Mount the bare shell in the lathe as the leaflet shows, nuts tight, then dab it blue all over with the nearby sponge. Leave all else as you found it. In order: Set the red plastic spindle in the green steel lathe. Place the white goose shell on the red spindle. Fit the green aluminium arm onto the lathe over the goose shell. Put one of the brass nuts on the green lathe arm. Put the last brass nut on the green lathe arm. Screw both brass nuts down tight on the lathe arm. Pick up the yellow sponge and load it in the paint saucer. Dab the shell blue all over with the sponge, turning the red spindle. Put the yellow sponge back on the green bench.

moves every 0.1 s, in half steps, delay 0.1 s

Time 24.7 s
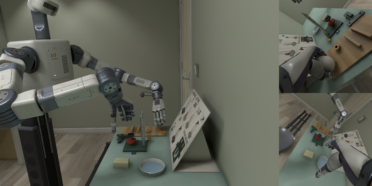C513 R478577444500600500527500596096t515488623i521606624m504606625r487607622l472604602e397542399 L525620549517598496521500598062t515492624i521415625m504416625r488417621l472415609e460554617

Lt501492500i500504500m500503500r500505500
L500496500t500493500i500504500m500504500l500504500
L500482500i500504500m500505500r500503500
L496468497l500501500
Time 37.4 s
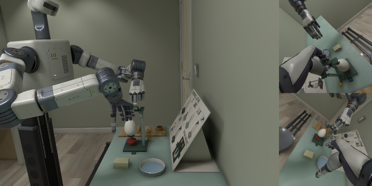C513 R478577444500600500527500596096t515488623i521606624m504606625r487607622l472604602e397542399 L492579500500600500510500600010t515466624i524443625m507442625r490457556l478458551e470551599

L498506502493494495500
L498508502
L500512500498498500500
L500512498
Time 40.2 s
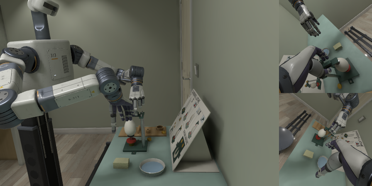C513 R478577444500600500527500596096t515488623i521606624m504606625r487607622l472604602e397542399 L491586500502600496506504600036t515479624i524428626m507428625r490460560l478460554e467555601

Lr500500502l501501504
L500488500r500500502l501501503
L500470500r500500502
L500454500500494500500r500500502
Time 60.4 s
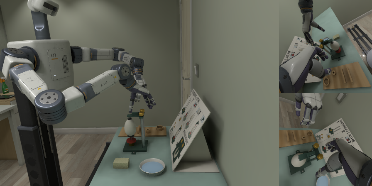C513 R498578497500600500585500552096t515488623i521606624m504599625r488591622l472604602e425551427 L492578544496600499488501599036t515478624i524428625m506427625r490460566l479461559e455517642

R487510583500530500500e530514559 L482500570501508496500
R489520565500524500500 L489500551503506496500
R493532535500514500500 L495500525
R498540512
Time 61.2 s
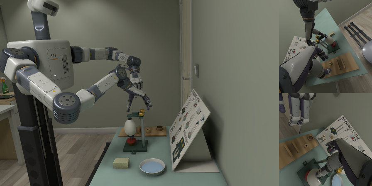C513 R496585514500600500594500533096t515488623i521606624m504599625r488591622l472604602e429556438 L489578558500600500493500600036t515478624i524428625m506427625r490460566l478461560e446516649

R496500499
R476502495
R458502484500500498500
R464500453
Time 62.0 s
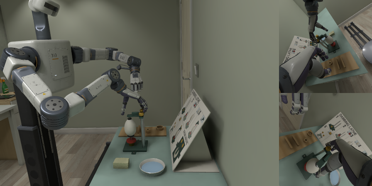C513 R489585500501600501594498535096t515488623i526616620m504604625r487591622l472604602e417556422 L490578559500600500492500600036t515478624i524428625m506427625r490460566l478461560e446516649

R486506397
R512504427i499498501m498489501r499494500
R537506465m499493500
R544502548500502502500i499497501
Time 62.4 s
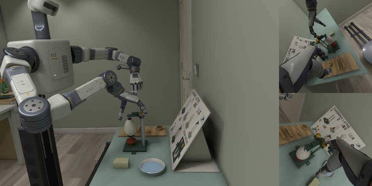C513 R490586482501600500594499533096t515488623i521608623m503597626r486589622l472604602e412553415 L489578558500600500493500600036t515478624i524428625m506427625r490460566l478461560e446516649

R536500620
R517500656
R500498647i500502499e564508597
R475496583
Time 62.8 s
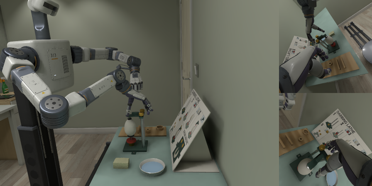C513 R496586507500600500594500533096t515488623i521605625m502595625r486589622l472604602e427556435 L489578558500600500493500600036t515478624i524428625m506427625r490460566l478461560e446516649

R456498510
R462502451
R480500421
R491502404
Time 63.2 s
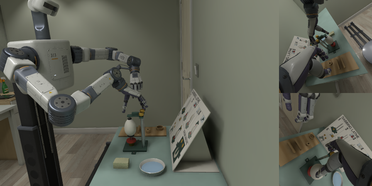C513 R490585509501600500594499534096t515488623i520603625m503598625r487601621l472604602e422557429 L489578558500600500493500600036t515478624i524428625m506427625r490460566l478461560e446516649

R486502397m499490501r499495501
R482504393m500489501r500497500
R484508395i498493503r499492500
R512504425 L497498496500500500500
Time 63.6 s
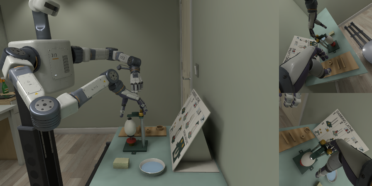C513 R488585490502600501594498534096t515488623i523610623m503608624r485592622l472604602e412554416 L489578559500600500493500600036t515478624i524428625m506427625r490460566l478461560e446516649

R538508461m499492501
R542504544e549498541
R535500618e574506581
R518500654e577514603
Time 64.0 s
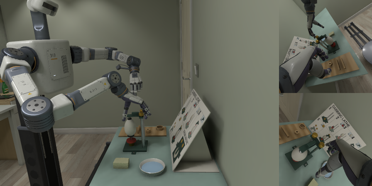C513 R495586490500600501594500533096t515488623i522605624m502595626r485587621l471604602e420554423 L489578558500600500493500600036t515478624i524428625m506427625r490460566l478461560e446516649

R500498647e561514601
R475498583
R456498512 L499498496
R462500451
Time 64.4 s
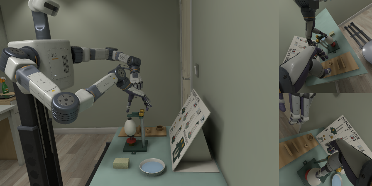C513 R493585514500600500594500533096t515488623i522605624m502594626r485587621l471604602e426557435 L489578559500600500493500600036t515478624i524428625m506427625r490460566l478461560e446516649

R481500419
R489502402
R485502399m499490500r498495501
R482504395i497497501m499495500r499497501e447482430
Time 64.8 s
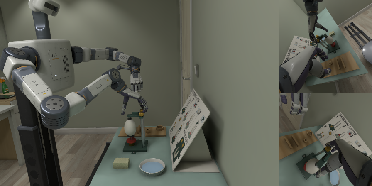C513 R489585500501600501594498534096t515488623i526615620m501599625r485590621l471604602e417556422 L490578559499600500492500600036t515478624i524428625m506427625r490460566l478461560e446516649

R486508393i497492504m500498500
R513504421i499501500
R540506461
R542504544m500498500
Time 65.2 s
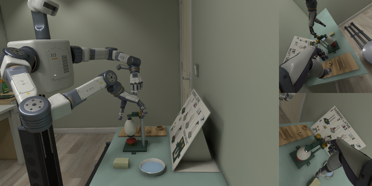C513 R490585482501600500594499533096t515488623i522610623m502595625r484587622l471604602e412553415 L489578558500600500493500600036t515478624i524428625m506427625r490460566l478461560e446516649

R535500618
R518500654
R504498648e565508600
R498496589
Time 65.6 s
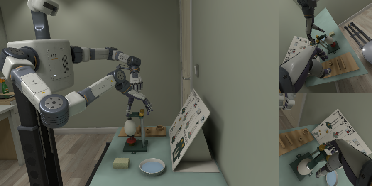C513 R496586507500600500594500533096t515488623i521608624m502594625r484587622l471604602e427556435 L489578558500600500493500600036t515478624i524428625m506427625r490460566l478461560e446516649

R499498524
hold
hold
R500500500
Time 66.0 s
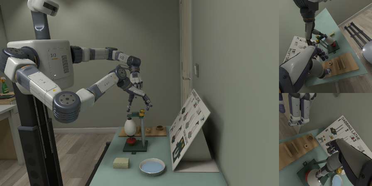C513 R496585514500600500594500533096t515488623i521608624m502594625r484587622l471604602e429556437 L489578558500600500493500600036t515478624i524428625m506427625r490460566l478461560e446516649

hold
R499500504
hold
hold
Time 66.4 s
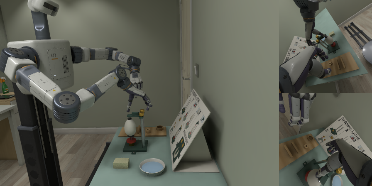C513 R496585515500600500594500533096t515488623i521608624m502594625r484587622l471604602e429556438 L489578558500600500493500600036t515478624i524428625m506427625r490460566l478461560e446516649

hold
hold
R476500495
R454498482
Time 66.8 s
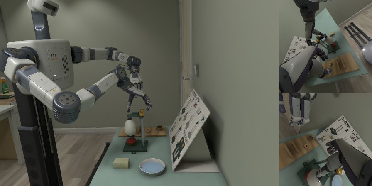C513 R495585515500600500594500533096t515488623i521608624m502594625r484587622l471604602e428556437 L489578558500600500493500600036t515478624i524428625m506427625r490460566l478461560e446516649

R460500450
R480500423
R489502404
R486502397m498489501r499494500
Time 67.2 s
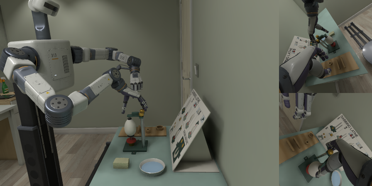C513 R490585504501600500594499534096t515488623i521608623m503607624r484591622l471604602e420556425 L490578559499600500492500600036t515478624i524428625m506427625r490460566l478461560e446516649

R481502399i498496502m498494501r499497500
R487506399i498494503m499498500e452480439
R514504427i499499500
R539504467
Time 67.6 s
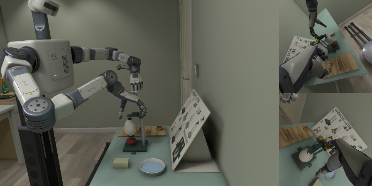C513 R488585485501600500594499534096t515488623i522616620m500597625r484587622l471604602e411553414 L489578558500600500493500600036t515478624i524428625m506427625r490460566l478461560e446516649

R544500546i499497501
R536500620
R519500656
R500498647e563508599
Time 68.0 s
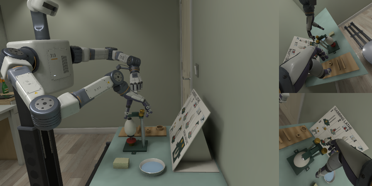C513 R496586499500600500594500533096t515488623i520609622m501594625r484586622l471604602e424555430 L489578558500600500493500600036t515478624i524428625m506427625r490460566l478461560e446516649

R473498581
R454498512
R462500452
R481500419
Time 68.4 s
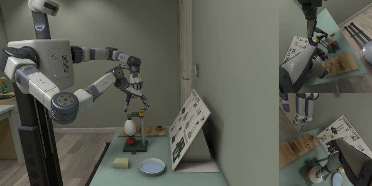C513 R490585513501600500594499533096t515488623i520610622m501594625r484593622l471604602e425557432 L489578558500600500493500600036t515478624i524428625m506427625r490460566l478461560e446516649

R489502402
R486504397m499490501r499495500
R483502401i498496502m500491501r499497500
R487504401m500498500
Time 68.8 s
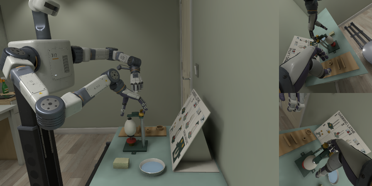C513 R489585494501600500594499534096t515488623i520613621m503601625r483597621l471604602e415555418 L489578559499600500493500600036t515478624i524428625m506427625r490460566l478461560e446516649

R512502425
R539502465i498493503
R544500546i499498501e551496541
R534500620i499500500
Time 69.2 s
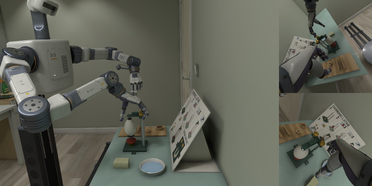C513 R493585483500600500595499533096t515488623i519608623m501594625r483586622l471604602e416553418 L489577558500600500493500600036t515478624i524428625m506427625r490460566l478461560e446516649

R518500654
R500498647
R473498583
R454498510
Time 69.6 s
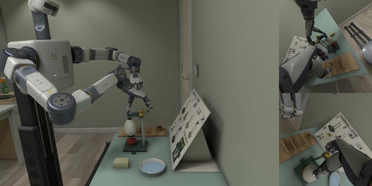C513 R495585514500600500594500533096t515488623i518609623m501594625r483586622l471604602e428556436 L489578559500600500493500600036t515478624i524428625m506427625r490460566l478461560e446516649

R462502451
R480502421e462490434
R489502402
R486502397m498490501r499495500
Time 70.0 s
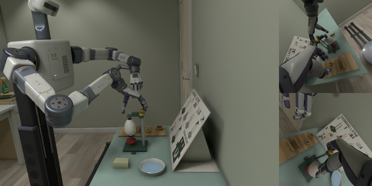C513 R490585504501600500594499534096t515488623i518609623m502606624r483590622l471604602e420555425 L490578559499600500492500600036t515478624i524428625m506427625r490460566l478461560e446516649

R481502399500502502500r499497500
R487504399i499495502
R514502425m498487501
R536504456i498493503
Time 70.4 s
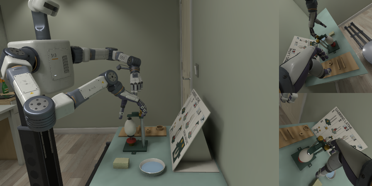C513 R488585484500600500594500533096t515488623i518614621m501595626r483586622l471604602e412553414 L489578558500600500493500600036t515478624i524428625m506427625r490460566l478461560e446516649

R533500482i499498501
R514500498
hold
hold
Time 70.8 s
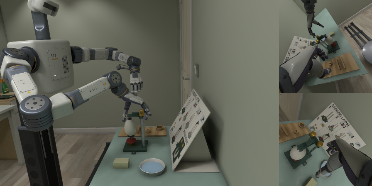C513 R493586481500600500594500533096t515488623i517609623m500594626r483586622l471604603e413552414 L489578558500600500493500600036t515478624i524428625m506427625r490460566l478461560e446516649

hold
hold
R502500498
R501500496
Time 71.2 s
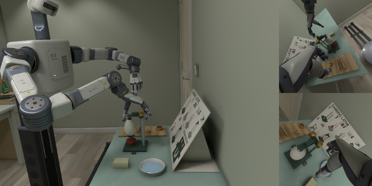C513 R493585481500600500594500533096t515488623i517609623m500594626r483586622l471604603e413552414 L489578558500600500493500600036t515478624i524428625m506427625r490460566l478461560e446516649

hold
hold
hold
hold
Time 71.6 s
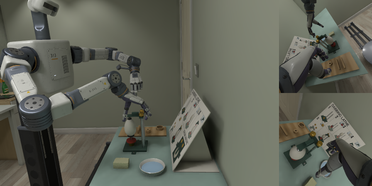C513 R493585480500600500594500533096t515488623i517609623m500594626r483586622l471604603e412552414 L489578558500600500493500600036t515478624i524428625m506427625r490460566l478461560e446516649

R511502566
R521502632
R517500660e579512605
R502498650
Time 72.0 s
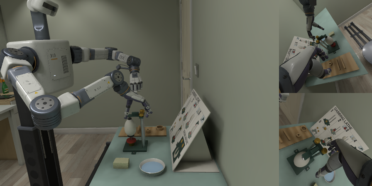C513 R496586498500600500594500533096t515488623i517609623m500594626r483586622l470604603e424554429 L489578558500600500493500600036t515478624i524428625m506427625r490460566l478461560e446516649

R475498583
R454500512
R462500451
R481500419
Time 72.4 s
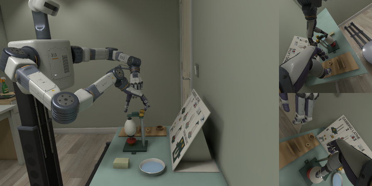C513 R490585513500600500594500534096t515488623i517609623m500594626r483592622l471604602e425556432 L489578559500600500493500600036t515478624i524428625m506427625r490460566l478461560e446516649

R489502402
R486504391
R482502395i498496502m500494501e447482428
R487504399m501500500
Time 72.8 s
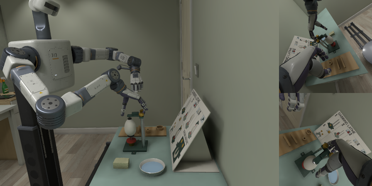C513 R489585494501600500594499534096t515488623i517611622m502601625r482595622l470604602e415554418 L490578559499600500493500600036t515478624i524428625m506427625r490460566l478461560e446516649

R514502427i499499500
R536502460r499498500
R534500484
Ri499500500
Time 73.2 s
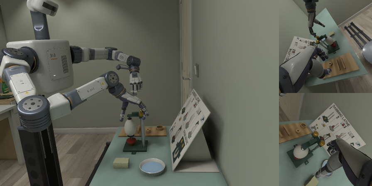C513 R492585481500600500594500533096t515488623i516609622m502596625r483585622l470604603e413551414 L489577558500600500493500600036t515478624i524428625m506427625r490460566l478461560e446516649

hold
hold
hold
hold
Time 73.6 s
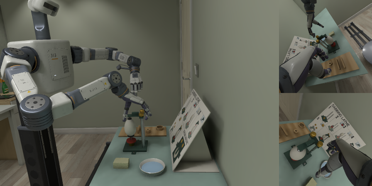C513 R493585481500600500594500533096t515488623i515609622m502596625r483585622l470604603e413551414 L489578558500600500493500600036t515478624i524428625m506427625r490460566l478461560e446516649

R503484494t500516501i506481503m502489500r505500500l502491504 L496502485500482500500m500501500
R504470488500498500500 L486502466500462500500
R500474484500492500500t500514501i504484502m502495500 L480500453500452500500
R494488481500486500500t500501500i501500500m501499500l501492503 L477500448502448500500
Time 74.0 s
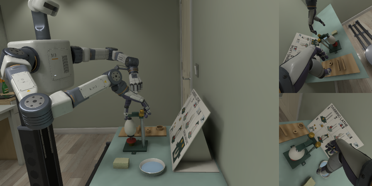C513 R494581479500600500594500534072t515502624i521591625m503586626r487585622l472596606e413549413 L487578554500600500474500597036t515478624i524428625m506428625r490460566l478461560e447516649

R489508476500476500500t500509500i500495500m500496499l500492503 L479502445500444500500
R480538471500460500500t500504500i500497500m500498500l500494502 L483502445500440500500
R472560466500448500500i500496500 L485502444500438500500
R465570461502438500500t500504500i500498500m500499500 L488502438500434498500
